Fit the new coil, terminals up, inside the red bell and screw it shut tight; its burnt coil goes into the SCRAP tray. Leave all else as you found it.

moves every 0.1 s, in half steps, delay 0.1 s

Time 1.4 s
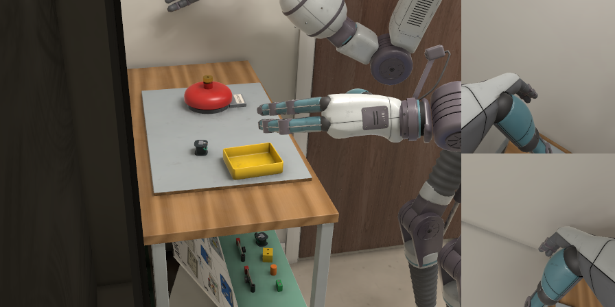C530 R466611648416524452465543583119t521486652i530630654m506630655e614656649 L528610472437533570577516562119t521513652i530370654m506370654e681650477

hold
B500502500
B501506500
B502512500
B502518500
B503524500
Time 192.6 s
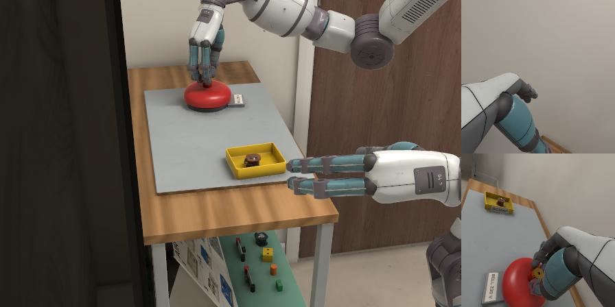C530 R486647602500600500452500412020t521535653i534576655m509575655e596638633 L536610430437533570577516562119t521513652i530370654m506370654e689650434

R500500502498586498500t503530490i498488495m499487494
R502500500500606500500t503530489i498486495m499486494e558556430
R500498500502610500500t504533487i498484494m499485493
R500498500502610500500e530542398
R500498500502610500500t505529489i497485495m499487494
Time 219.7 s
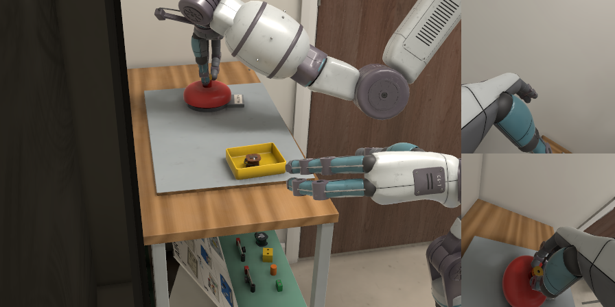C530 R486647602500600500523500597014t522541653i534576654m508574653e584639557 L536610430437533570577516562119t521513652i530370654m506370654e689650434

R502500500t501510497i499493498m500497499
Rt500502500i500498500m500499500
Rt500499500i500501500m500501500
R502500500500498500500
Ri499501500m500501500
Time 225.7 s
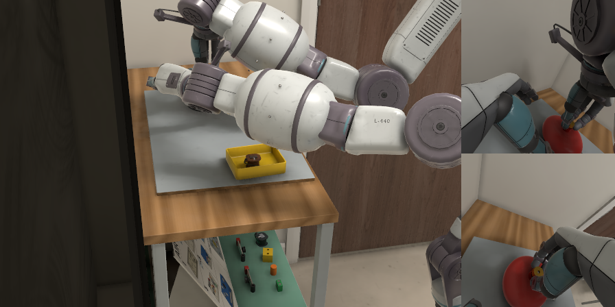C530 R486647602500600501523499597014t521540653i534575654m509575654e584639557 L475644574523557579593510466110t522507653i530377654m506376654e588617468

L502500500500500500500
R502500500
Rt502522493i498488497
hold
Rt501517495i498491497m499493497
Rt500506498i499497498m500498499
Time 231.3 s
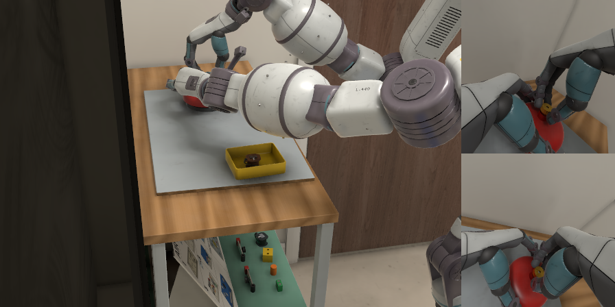C530 R486648602500600500406500533019t519538653i534578654m508578654e608653603 L484657598523557579593510466107t523506654i530384656m506375654e579606473

R500502502500424500500m501505500 Lt498491501i499500500
R500500504500406502500
R500498502498402502500t501499500i500501500m501500500e488464595 Li500501500
R498498500496402502500m500499500 Lt498492502i501500500m500506501
R496498498496402502500e460452573 Lt498494502i501498500m500505501
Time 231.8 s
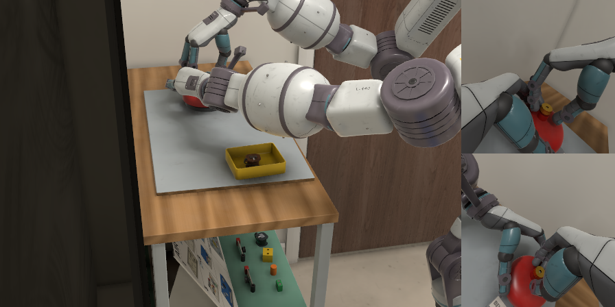C530 R486648602500600502408501461028t521534653i533582654m509582654e608646625 L484657599523558579594510466107t522506653i529383656m506375654e579606473

R498498498498402500500 Lt498496501i501497500m500504501
R498500498498408500500e440448541 Lt498494501i500499500m500506500
R498498500496442500500 Lt498488501i500505500m500508500
R498500500496478500500 Lt498480502i500511501m500511500
R500500500 Lt498481503i500507501m500510501
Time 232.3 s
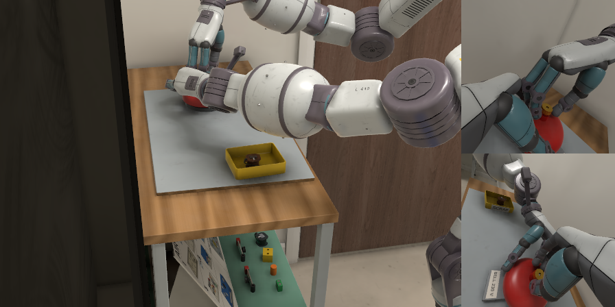C530 R486648602500600500456500410028t521534653i533582654m509582654e596634639 L484657599523557579593510466105t523506654i530385656m506375654e579606473

Lt498486502i500502501m500508501
Lt498491501i499499500m500507501
Lt498493501m501509501
Rt500502500i500497500m500497500 Lt498491502i499501500m501510501
R498500502t500504500i500496500m500495500 L500504500t498491501i500501500
R496500502i500496500 L500506500t498491501m500509500
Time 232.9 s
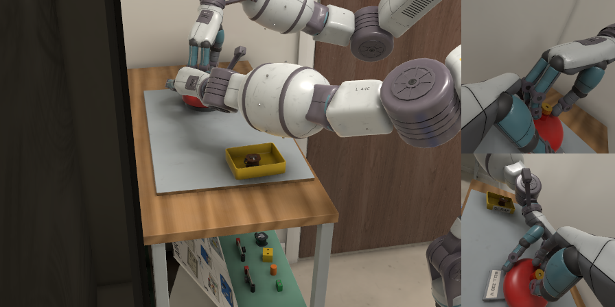C530 R486648602500600500456500410027t521534653i533582654m509582654e596634639 L484657599523557579593510466106t522506654i530384656m506374654e579606473

R494502504t500498500i500495500m500495500 L500508500t497489501i500502500m500510500
Rt501500500i500501500m501500500 Lm500508500
R496500500500502500500t501510498i499497499m500497499 Lt497492501i499500500m500507501
R498500500500524498500t502525493i499490497m499491496 Lt496495501i499498500m500506501
R500500502500562498500t504537486i498483494m498484492 L500506500t496497501i500497500
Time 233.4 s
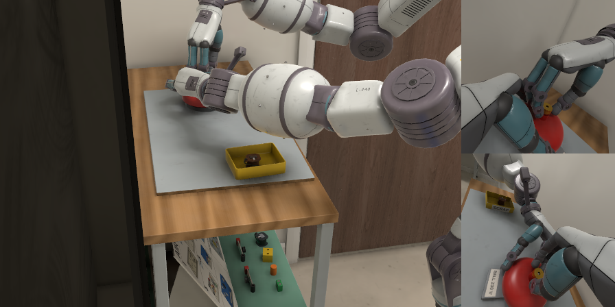C530 R485648603500600500455500411021t522536653i533577654m509576654e596634639 L484657599523557579593510466106t523505654i530384656m506374654e579607473

R500500500500588498500t505537484i498484494m499484492e556550458 Lt496497500m500506500
R500498498500598500500t506535486i497484494m499485493 L502504502500498500500t497495501m500507501
R498498500502600500500t508532488i497486495e540550425 Lt498490501i500504500m499510501
R498500500502600500500t510530489i497488496m499484494 Lt499487502i500507501m499511501
R498500500502600500500t512525491i497489496m500489495 Li500505501
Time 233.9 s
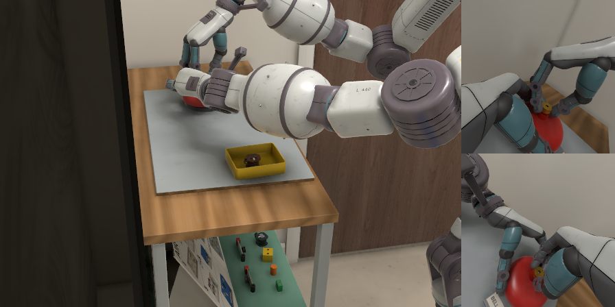C530 R485648603501600499406501465011t515542652i534573653m508573653e607645627 L484657599522557579594510466108t521506654i530381656m507373654e579607473

R500500500502600498500t514521494i497491497m500491497 Lt500489502i500502500m499508501
R500498496502578498500t515516496i497491497m500498499 L500506500t500491502i499500500
R500498494504540500500t515511497i497492497m501501500 Lt500492502
R498498494t515507498i498492497m501505502 Lm499507501
Rt514505500i498493498m501505503 Li500501500m499509501
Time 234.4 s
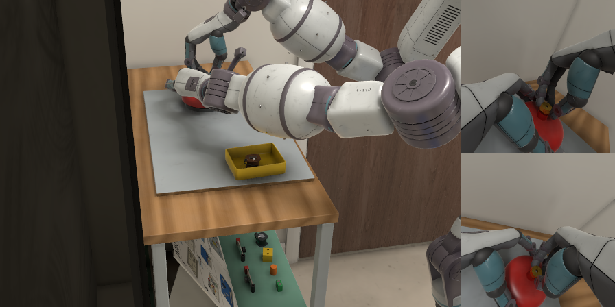C530 R485648603500600500407500536009t514544651i534577655m508568651e607652607 L484657598522557579594510466108t521506654i530382656m507373654e580607473

Rt511507499i498489497m500503502 Lt500488502i500504501m500511501
R498500498500506500500t509514496i498487496m500498499 Lt500486502i500505501m500512501
R498500498500514500500t509514496
R498500498500522500500t510513496i498488496m500497498
R498500496500524500500
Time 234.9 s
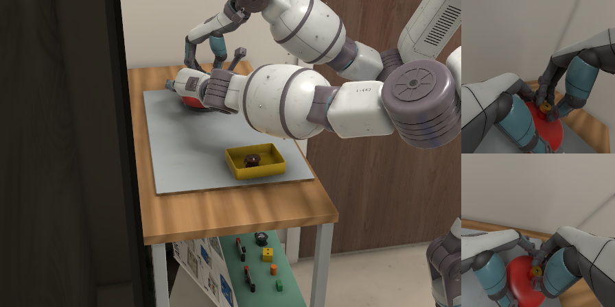C530 R485648603500600500409500542013t520541652i534577655m509570652e606652604 L483657598522557579594511467107t522506654i530383656m507373654e580607473

R498500496500518500500
R498500500500510498500t506515495i498488496 Lt500488502i500503500m499511501
R498500500t505518494i498486495m500496498
Rt505519494 Lt500489502
Rt505520493i497486495m500495498 Lt500490502m499509501
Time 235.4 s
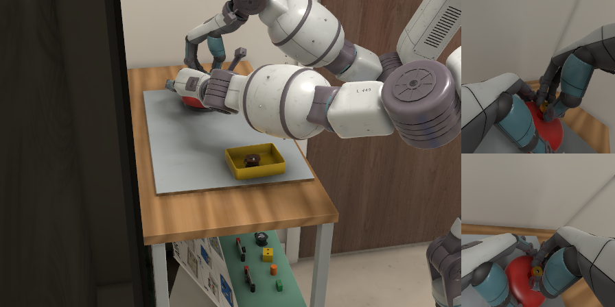C530 R485648603500600500414500552013t524540653i534577654m509571652e605652601 L483657598522557579594511467107t522506654i530383656m506373654e580607473

Rt503510497i498493498m500498499 L502498500t500495501i500501500m500504500
Rt501500500i500501500m500500501 L500484496t500499500i500499500m501500500
R498498500t500499500m500501500 L497466486t500501500m501500500
R500498500500498500500i500501500 L494446473500498498500m500499500
R500490500t501500500i500501500m500502500 L498442456498492498500t500505499i500494499m499497500e478442426
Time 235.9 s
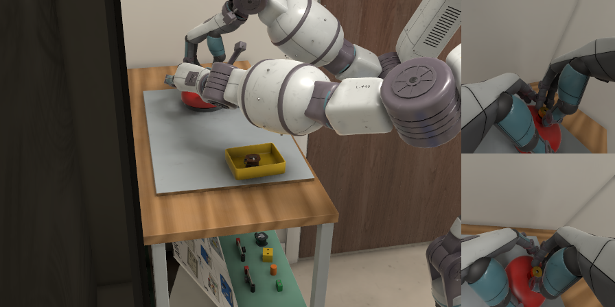C530 R485648603500600500414500551017t523537653i534578655m509572652e605652601 L483651596522557579594510467109t522507654i530382656m507373654e578602467

R500472500i500501500m500502500 L505442438498486500500t500506498i500490498m499497500e474414400
R500464498t500496500i500505500m500506500 L509454439500486500500t500506498i500491498e477408408
R502468498500502502500t499491500i500508500m500512501 L508470456500490498500i500495499e485426443
R504480502t498489500i500510500m500515502 L506488476500492498500i500498499e488448469
R502480504498502502500t498488500i499511500m500515502 L503488482500494500500e490452477
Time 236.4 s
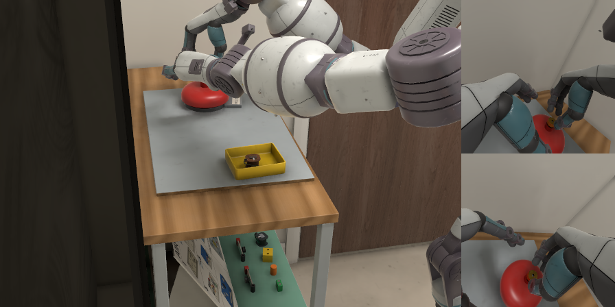C530 R485640603499600500414500552035t523530653i534586655m509584653e602651601 L484640583513558581597510478119t522513652i530371654m506370654e572581448

R500478504t499489500i499511500m500513501 L502486478500494500500i500499500e492452479
R502478500t499488500i500511500m500512500 L504484478
R504480498500502500500t500488500i500511500m500511500 L508486481500496498500
R508476501496506506500t500488500i500511500m500511500 L510482473500492498500
R518470505489514515500m500508500 L508472454500488500500
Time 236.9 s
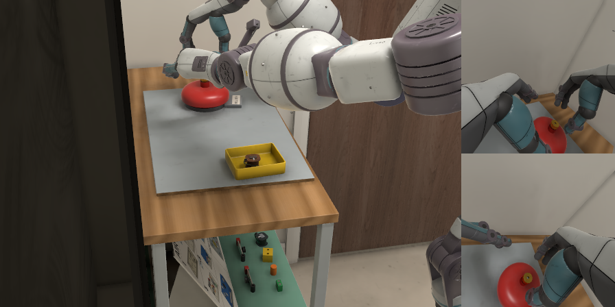C530 R486634603497600497416499554072t521512653i534604655m509603654e600650601 L485636577509557581598509483119t522513652i530372654m506370654e575582440

R525468508484520521500t500496500e533516491 L506466450500488502500
R531476509482524523500e545516510 L507474462500490502500
R531486511482524523500e554516522 L503488482500494500500
R529488512482522525500e558516525 L500496496
R527488512482522525500e559514521
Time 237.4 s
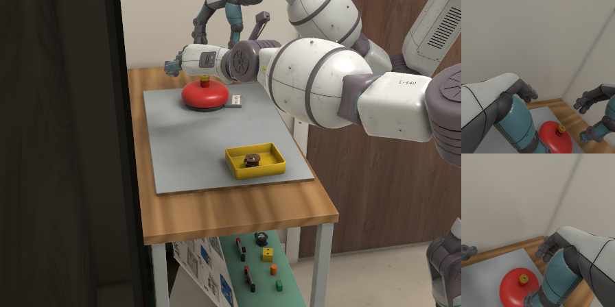C530 R492627605473595485430491570080t521508653i534608655m509608654e612654603 L486630569502558582599510491119t522513652i530372654m506370654e583591433

R529490508482524523500e559512519
R530486506482524523500e559510519
R530486506482524525500e559510517
R529488508482522525500e561510515
R529490508482522523500e560506525
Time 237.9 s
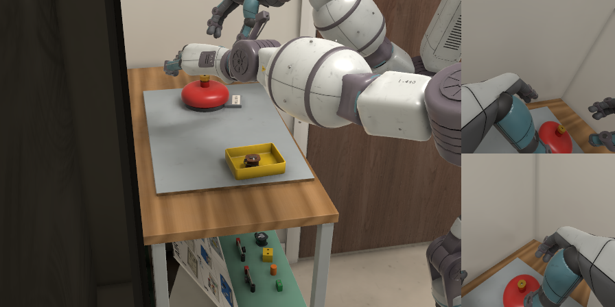C530 R499624606450584478447490584080t521508653i534608655m509608654e625657607 L486630569503558582599509490119t522513652i530372654m506370654e583591433

R528488506482522523500e556500533
R526490506484522521500e550498528
R520492506489518517500e541498519
R514494501491512513500e527498514
R508498501e515500511
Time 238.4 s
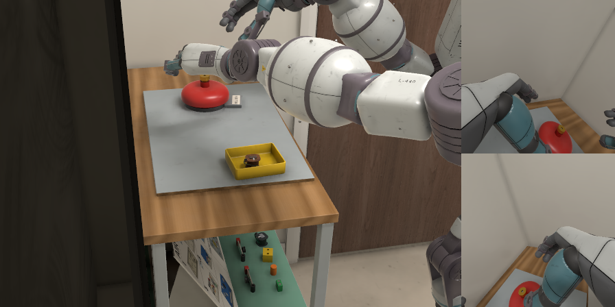C530 R504620608431569478465494593080t521508653i534608655m509608654e639657613 L486630569502558582599510490119t522513652i530372654m506370654e583591433

R502500502498502502500e505500506
L498498500
hold
hold
hold
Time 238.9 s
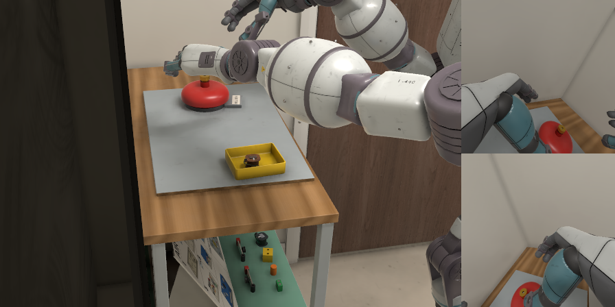C530 R505620608430568478467495594080t521508653i534608655m509608654e641657614 L486631569503558582599509490119t522513652i530372654m506370654e583591433

R500500500
hold
hold
hold
hold
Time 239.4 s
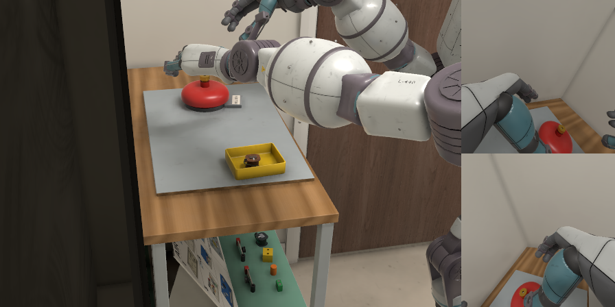C530 R505620608430568478467495594080t521508653i534608655m509608654e641657614 L486630569502558582599510490119t522513652i530372654m506370654e583591433

hold
hold
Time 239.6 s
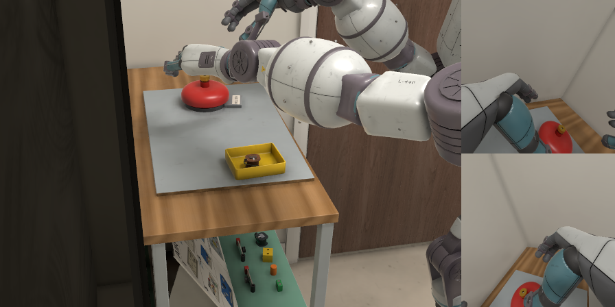C530 R505620608430568478467495594080t521508653i534608655m509608654e641657614 L486630569502558582599510490119t522513652i530372654m506370654e583591433

hold
hold
hold
hold
hold
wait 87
done
